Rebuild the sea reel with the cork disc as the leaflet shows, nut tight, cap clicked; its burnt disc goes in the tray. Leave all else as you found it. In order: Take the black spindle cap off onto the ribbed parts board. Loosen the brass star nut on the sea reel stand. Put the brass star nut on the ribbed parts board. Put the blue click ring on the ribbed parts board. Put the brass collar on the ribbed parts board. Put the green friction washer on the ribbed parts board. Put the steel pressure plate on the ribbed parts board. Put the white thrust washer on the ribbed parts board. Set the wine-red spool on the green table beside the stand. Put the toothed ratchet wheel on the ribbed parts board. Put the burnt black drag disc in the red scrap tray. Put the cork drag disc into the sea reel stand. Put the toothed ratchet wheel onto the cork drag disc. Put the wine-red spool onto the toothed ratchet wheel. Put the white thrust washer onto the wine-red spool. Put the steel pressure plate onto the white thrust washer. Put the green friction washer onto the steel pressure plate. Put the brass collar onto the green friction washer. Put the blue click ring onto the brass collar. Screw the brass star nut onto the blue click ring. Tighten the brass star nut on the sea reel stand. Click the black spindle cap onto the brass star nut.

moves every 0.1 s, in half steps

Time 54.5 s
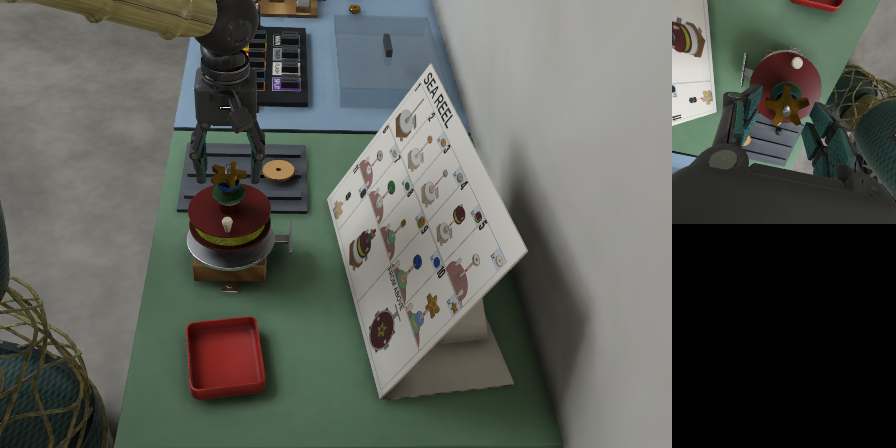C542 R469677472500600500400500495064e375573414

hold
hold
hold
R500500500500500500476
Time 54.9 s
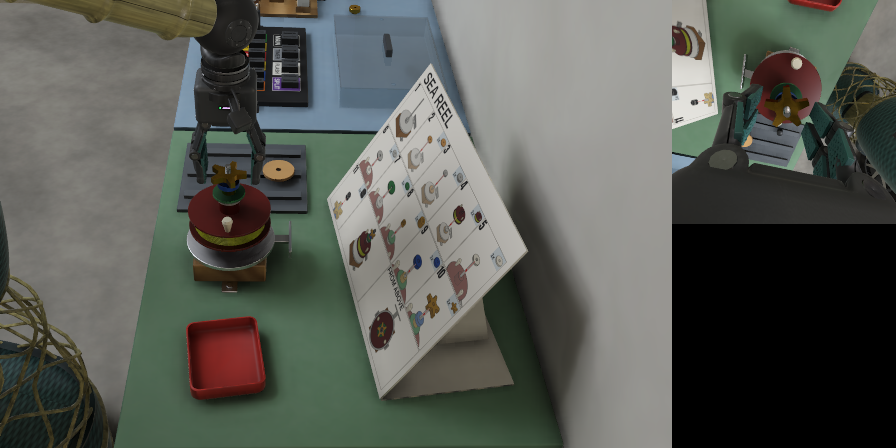C542 R469677472500600500400500495064e374573414

hold
hold
hold
R498500501498498501500
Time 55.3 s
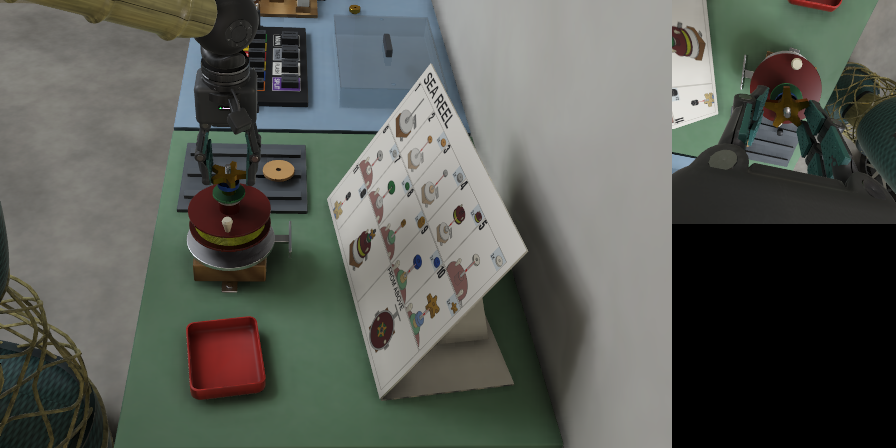C542 R469677472500600500400500495050e374573414

R496500502500466500500
R494500501500422500500e530526430
R493500499501396502500
R493500499501390502500e545544408
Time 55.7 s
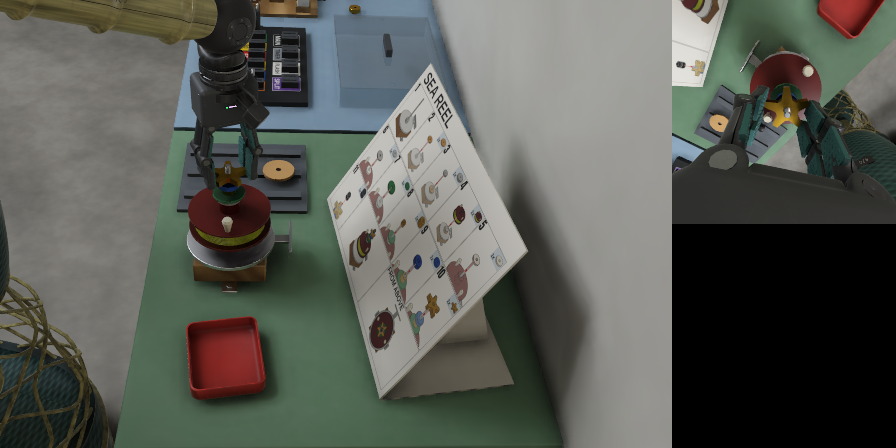C542 R468677472500600500414500449050e379577403

R495498498501390502500
R497498497501388502500e547552418
R496498495501388502500
R498498495502388504500e546560432
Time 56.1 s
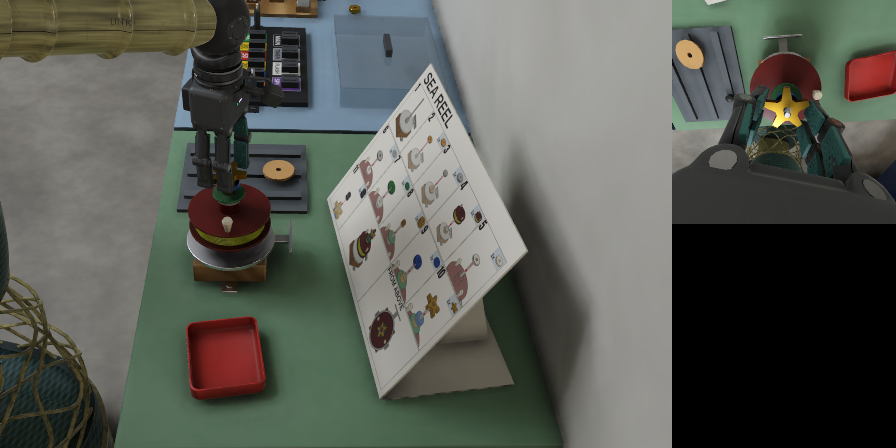C542 R467677471501600500481500402050e388588385

R500498496502390504500
R500498496501390502500e546562445
R503498497501390502500
R503498497501388502500e542562456
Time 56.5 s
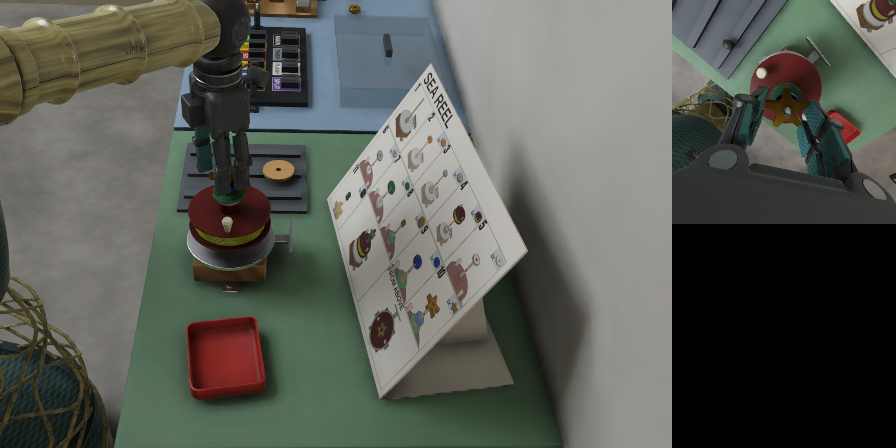C542 R467677469500600500560500420050e398600374

R504498498501390502500
R505498498501388502500e539560465
R506498499503390501500
R505498502501390502500e537558475
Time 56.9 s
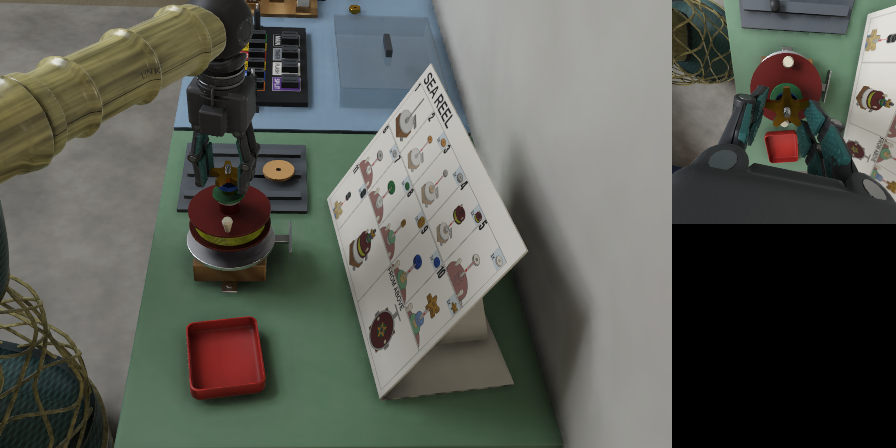C542 R468677468501600500600499490050e405613366

R505498502501388502500
R506498504502390504500e537558484
R504498505501392502500
R505498507501390502500e534554492
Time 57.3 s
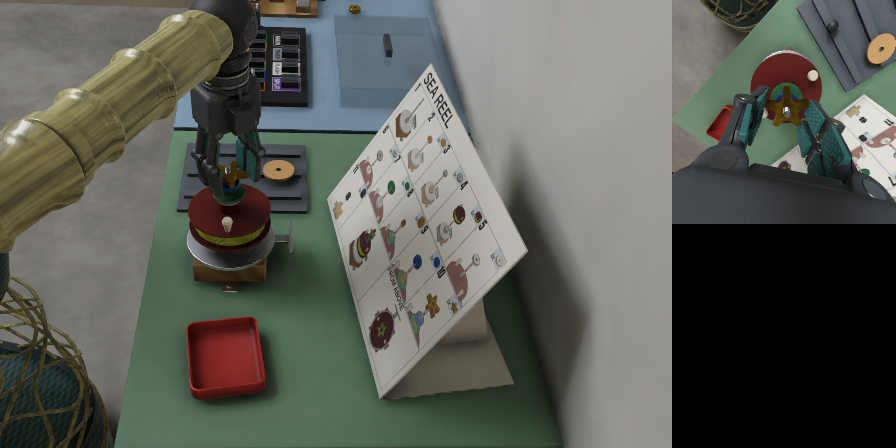C542 R469677468501600500574500568050e413624363

R503498507501390502500e534556494
R501498508501394502500e530548498
R501498508501396502500e527542501
R500498509499396503500e528544503
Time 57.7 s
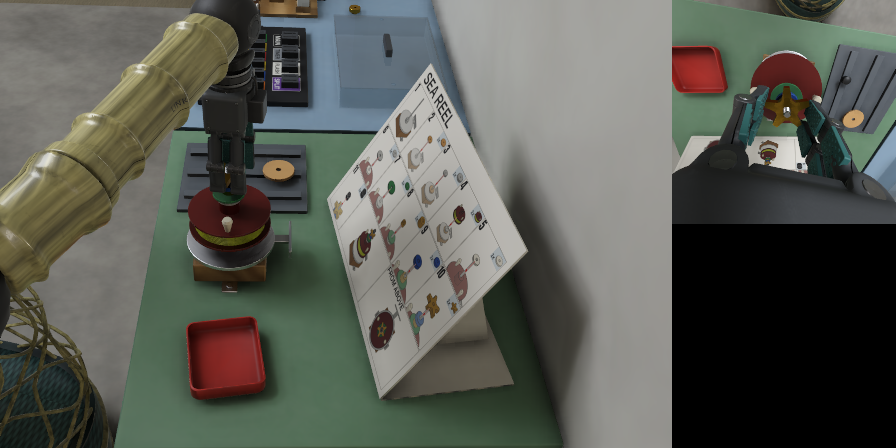C542 R470677470501600500501500600050e419635362

R499498507499420503500e521534504
R499498503501462502500
hold
R498498501
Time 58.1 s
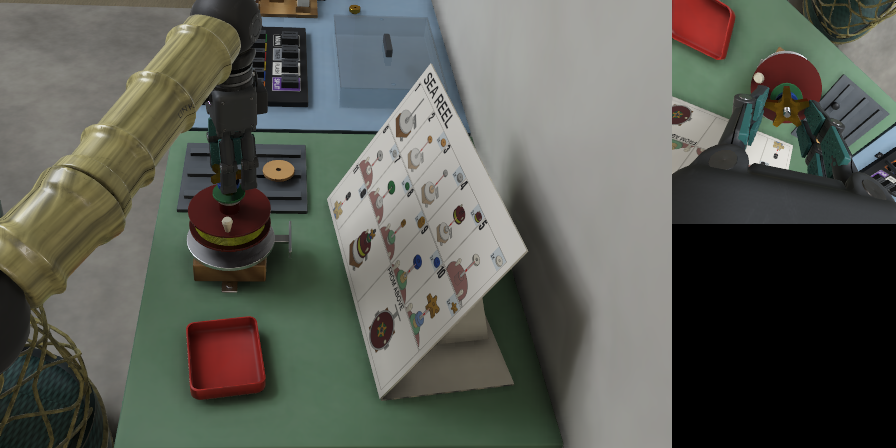C542 R470677470501600500465500594050e422639362

hold
R498498501501500502514
hold
hold
hold
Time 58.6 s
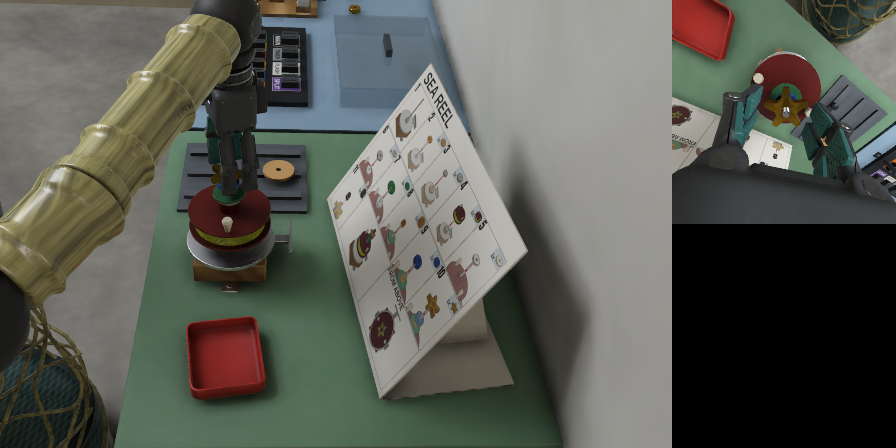C542 R470677470500600500465500594064e422639362

R500500500498524501500
R501500497498566501500e485472500
R498498496500596500500e477462497
R497498493500604500500e475458498
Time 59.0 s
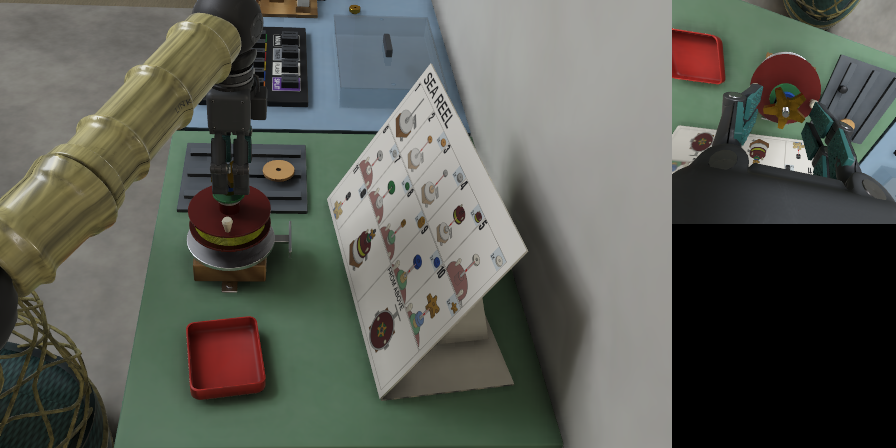C542 R470677470500600500507500600064e419634362

R497500493499604498500e474458500
R497500497499604498500e471456504
R495498498500606500500
R493498499500606500500e469450509
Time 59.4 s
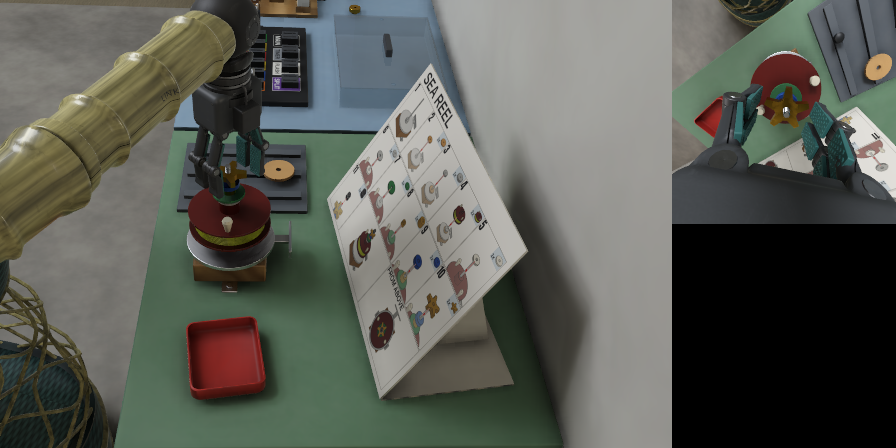C542 R469677469500600500576500565064e412624363

R493500499500610500500e472452510
R494500501500612500500
R494498501500610500500e468448521
R493498503497608499500
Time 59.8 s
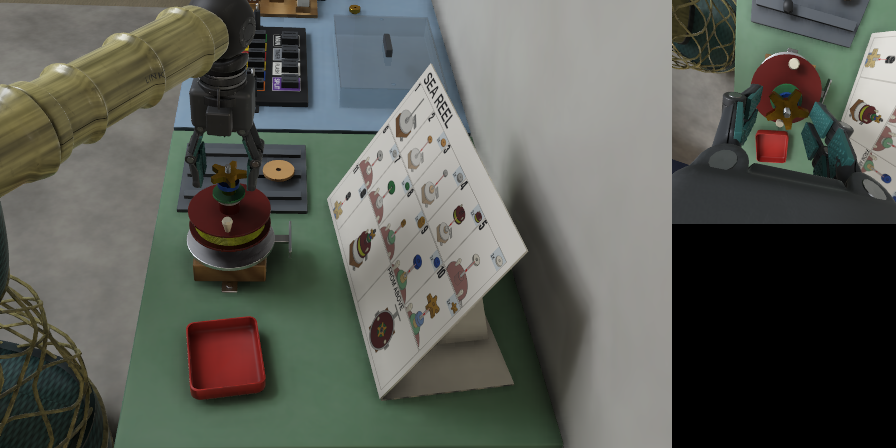C542 R468677469500600500599500487064e405613366

R495500504498610501500e466446528
R496498506500610500500
R496500506499610498500e463446536
R496498506499608498500
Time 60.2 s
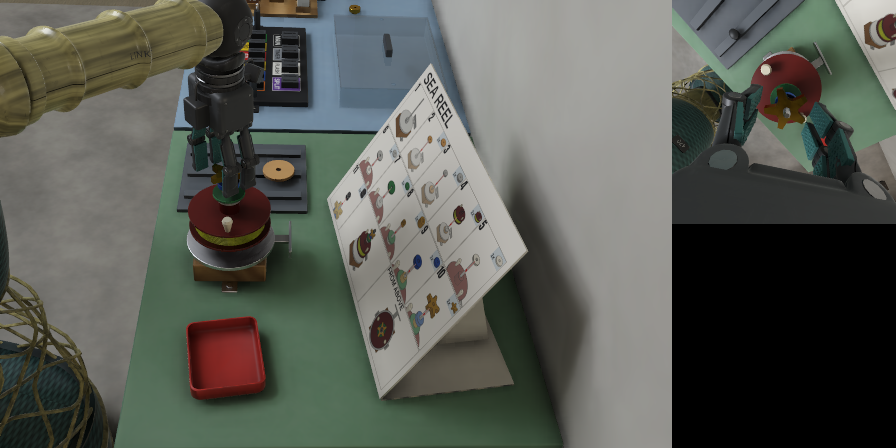C542 R467677469500600500556500417064e398600373

R499500507500610500500e462444547
R501498508500610500500
R503500507500608500500e461446561
R502498505499610498500e458450564
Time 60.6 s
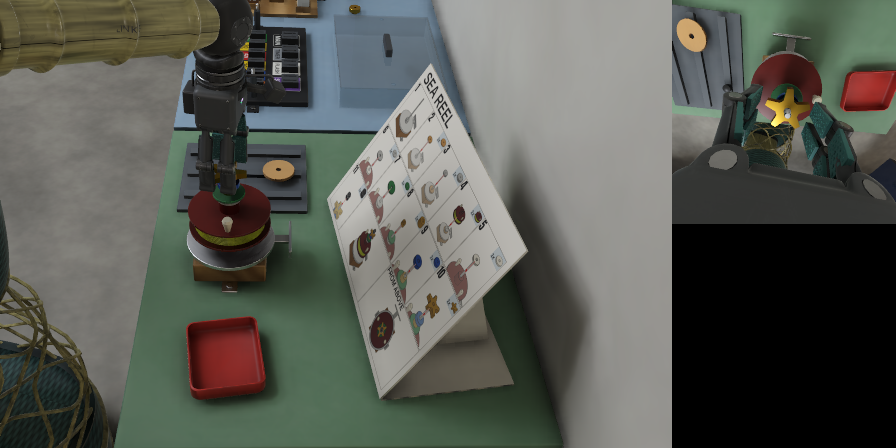C542 R467677471500600500476500403064e389588386

R502498505497610499500
R504500505498610501500e459452577
R504500505500610500500
R506500499499610498500e459462581
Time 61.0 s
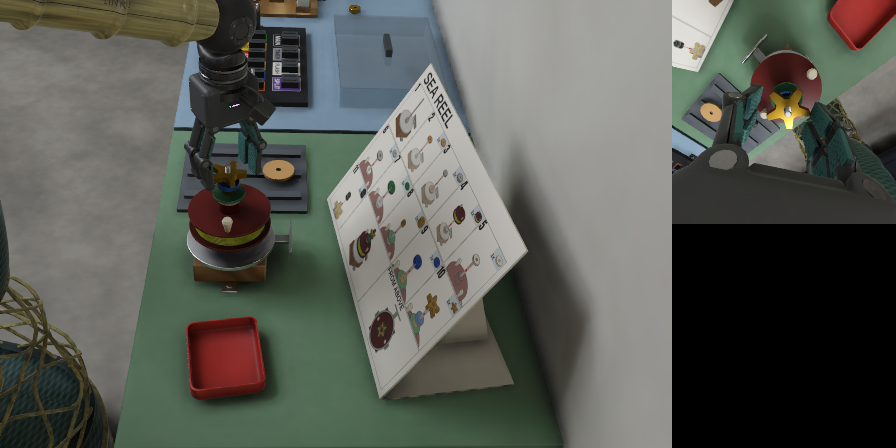C542 R468677472500600500412500453064e380577403

R504498500499594498500
R503500501500554500500
hold
R502500499
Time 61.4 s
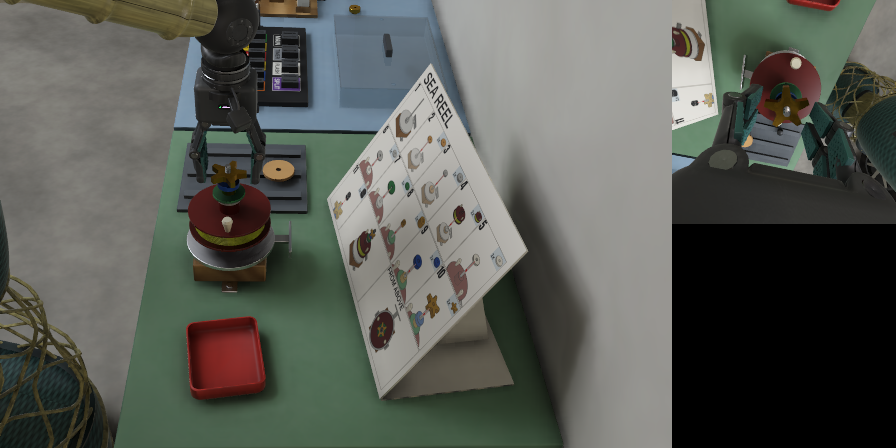C542 R469677472500600500400500496064e375574413

hold
hold
R500500500500500500476
hold
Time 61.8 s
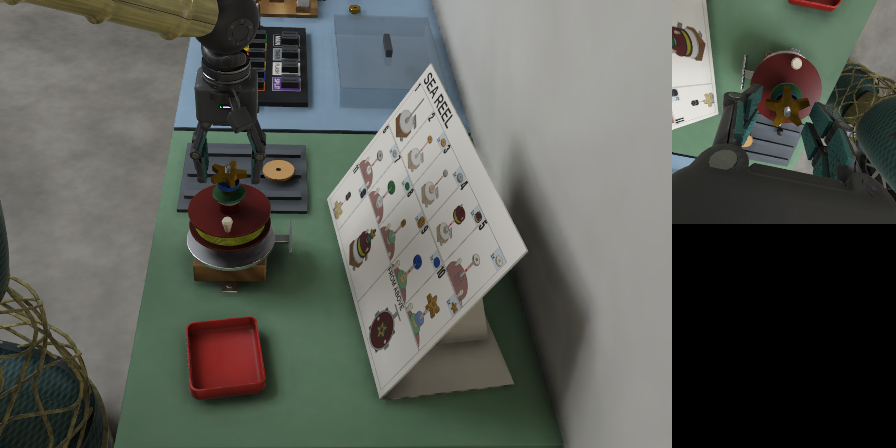C542 R469677472500600500400500496058e375574413

hold
hold
R498500501500498500500
R496500502500466500500
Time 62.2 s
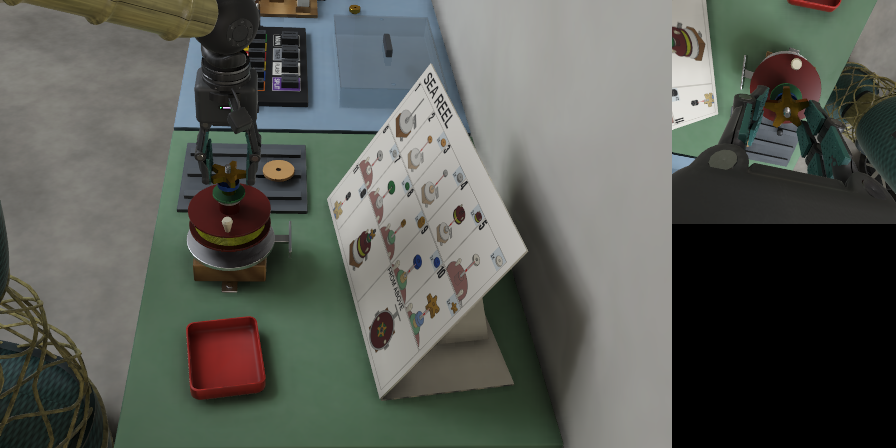C542 R469677472500600500400500492050e375574412

R495500502500422500500e530524434
R494500501500396500500
R493498499503390501500e542544412
R495498498503388501500e546552410
